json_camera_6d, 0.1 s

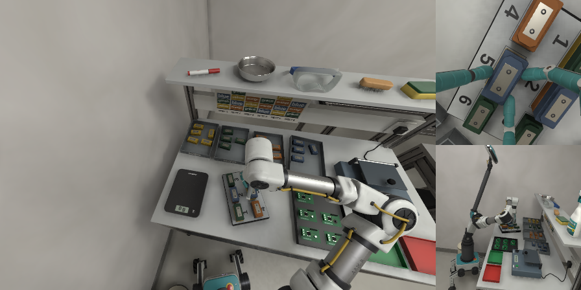R 148 204 657, 9 62 78, -98 19 -3, 37, tips 0 -28 199, 19 13 198, -20 13 199. Base. Camera 736, 0 -57 -82
{"arm": {"position": [0.148, 0.204, 0.657], "rotation": [0.168, 0.764, -0.623, -0.981, 0.190, -0.031], "gripper": 0.037, "thumb": [0.000, -0.028, 0.199], "index": [0.019, 0.013, 0.198], "middle": [-0.020, 0.013, 0.199]}, "base": [0.000, 0.000, 0.000]}

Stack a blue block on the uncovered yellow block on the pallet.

{"arm": {"position": [0.149, 0.204, 0.659], "rotation": [0.168, 0.763, -0.624, -0.981, 0.192, -0.029], "gripper": 0.023, "thumb": [0.000, -0.020, 0.198], "index": [0.018, 0.009, 0.198], "middle": [-0.018, 0.007, 0.197]}, "base": [0.000, 0.000, 0.000]}
